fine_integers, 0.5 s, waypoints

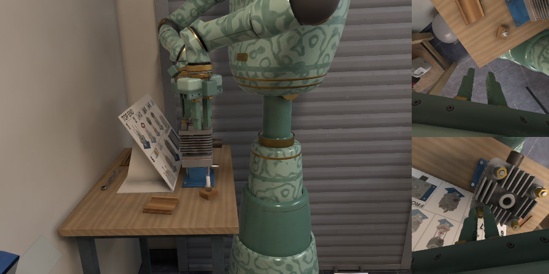R 275 -156 231, 0 -1 -100, -13 99 -1, 12. L 351 127 271, 0 0 -100, -97 -24 0, 22. Base. Camera 692 831 485, -42 -85 -31, -89 46 -4
27471,-15618,23093,2113,-31342,124,1236,35123,12702,27147,24753,-19302,10,2236,0,0,0

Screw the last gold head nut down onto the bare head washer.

27494,-15708,23050,-15506,-27414,189,935,35149,12676,27136,24754,-19302,4,2236,1,-7,-1
